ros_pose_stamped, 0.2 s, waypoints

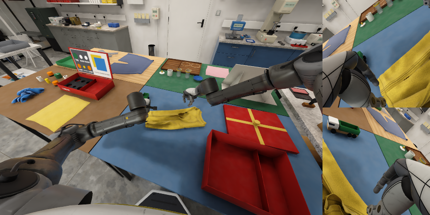R 714 -86 95, 0 0 -100, 79 61 0, 15, tips 15 29 134, 16 73 135, 7 47 80, -11 43 72. L 590 172 83, 0 0 -100, -100 -6 0, 15, tips 15 -28 135, 16 -72 136, 7 -47 80, -11 -44 71. Base. Head 9 46. Camera 136 12 626, 69 10 -72, 15 -99 0
right_pose: {position: {x: 0.7138, y: -0.0857, z: 0.0948}, orientation: {x: 0.439, y: 0.898, z: 0.000, w: 0.002}}
right_gripper: {position: 0.0150}
right_thumb: {thumb_x: 0.0150, thumb_y: 0.0288, thumb_z: 0.1340}
right_index: {index_x: 0.0165, index_y: 0.0729, index_z: 0.1353}
right_middle: {middle_x: 0.0070, middle_y: 0.0471, middle_z: 0.0798}
right_ring: {ring_x: -0.0106, ring_y: 0.0432, ring_z: 0.0716}
left_pose: {position: {x: 0.5896, y: 0.1717, z: 0.0829}, orientation: {x: -0.727, y: 0.686, z: 0.002, w: 0.001}}
left_gripper: {position: 0.0151}
left_thumb: {thumb_x: 0.0149, thumb_y: -0.0285, thumb_z: 0.1345}
left_index: {index_x: 0.0163, index_y: -0.0723, index_z: 0.1357}
left_middle: {middle_x: 0.0070, middle_y: -0.0473, middle_z: 0.0802}
left_ring: {ring_x: -0.0107, ring_y: -0.0436, ring_z: 0.0714}
base: {forward: 0.0000, left: 0.0000, turn_left: 0.000}
head: {pan: 0.149, tilt: 0.799}

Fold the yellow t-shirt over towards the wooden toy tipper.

right_pose: {position: {x: 0.7117, y: -0.0900, z: 0.1080}, orientation: {x: 0.423, y: 0.906, z: 0.000, w: 0.002}}
right_gripper: {position: 0.0149}
right_thumb: {thumb_x: 0.0148, thumb_y: 0.0289, thumb_z: 0.1340}
right_index: {index_x: 0.0164, index_y: 0.0725, index_z: 0.1353}
right_middle: {middle_x: 0.0069, middle_y: 0.0472, middle_z: 0.0800}
right_ring: {ring_x: -0.0106, ring_y: 0.0432, ring_z: 0.0717}
left_pose: {position: {x: 0.5898, y: 0.1709, z: 0.0969}, orientation: {x: -0.715, y: 0.699, z: 0.002, w: 0.001}}
left_gripper: {position: 0.0153}
left_thumb: {thumb_x: 0.0149, thumb_y: -0.0282, thumb_z: 0.1348}
left_index: {index_x: 0.0160, index_y: -0.0728, index_z: 0.1357}
left_ring: {ring_x: -0.0106, ring_y: -0.0435, ring_z: 0.0715}
base: {forward: 0.0002, left: -0.0001, turn_left: 0.000}
head: {pan: 0.148, tilt: 0.799}
